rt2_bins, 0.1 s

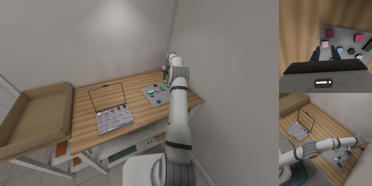R 762 -186 846, 0 1 -100, -83 -56 -1, 37. Base. Camera 6 142 1408, 72 -7 -69, -9 -100 0

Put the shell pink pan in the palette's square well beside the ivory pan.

0 129 127 126 128 128 128 170 128 128 128
